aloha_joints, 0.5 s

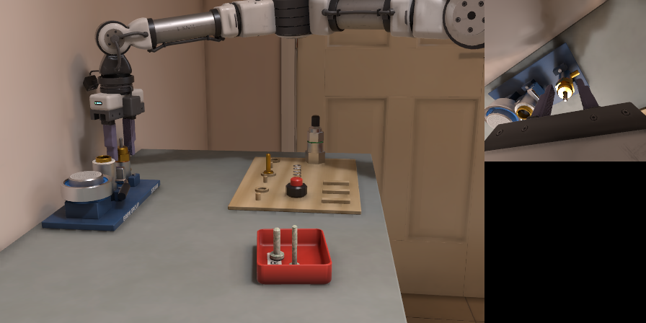R joints 32 92 -99 58 -84 83 -136, 901 -34 82, 0 1 -100, -30 -95 -1, 44. Torso joints 659. Base. Camera 474 1038 360, 16 -95 -26, -99 -16 -2
[0.557, 1.599, -1.726, 1.020, -1.458, 1.450, -2.381, 0.40, 0.659, 0.000, 0.000, 0.000]

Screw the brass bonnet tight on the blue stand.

[0.563, 1.599, -1.724, 1.028, -1.458, 1.444, -2.379, 0.00, 0.659, 0.000, 0.000, 0.000]
